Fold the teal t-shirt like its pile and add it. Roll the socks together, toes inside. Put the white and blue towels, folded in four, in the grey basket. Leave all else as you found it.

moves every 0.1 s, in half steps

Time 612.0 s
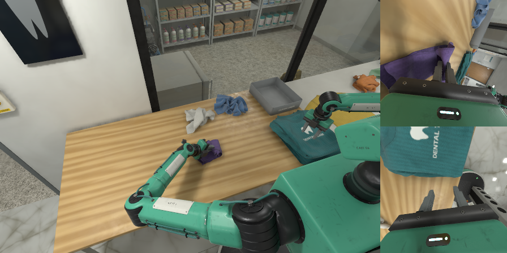C549 R648703412500600500561500421049e736633385 L528742421570553547544415529009e453685314

L498498487501492498500
L499500491
hold
hold
L501498498
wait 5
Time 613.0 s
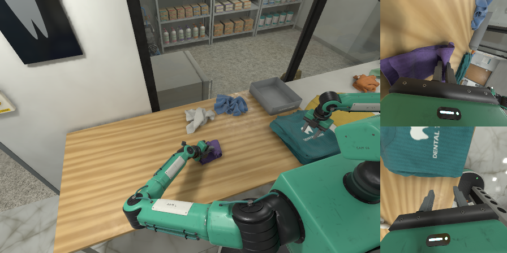C549 R648704413500600500561500421049e736633385 L528742419570552549543415530009e452684312

L501496498500500500510e498490508
L501494498499500502512e498490508
L501492498e499496504
L499494497
L492494493
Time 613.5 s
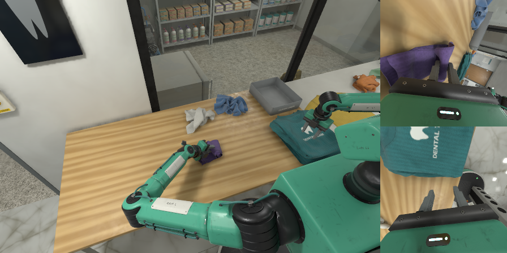C549 R648704413500600500561500421049e736633385 L528741419569553549543415531021e451683312

L483494486
L475492480
L472490476
L475486480497500503500
L481482486493500508503
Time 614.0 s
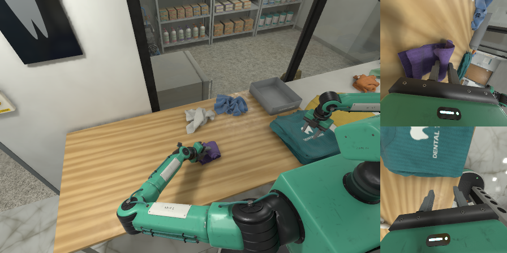C549 R648703412500600500561500421049e736633385 L522739415569554549544416532021e449680307

L487476489489500515500
L494472492485500522500
L494472494484500524500e491442535
L495474494482502524504
L497480495484506524500
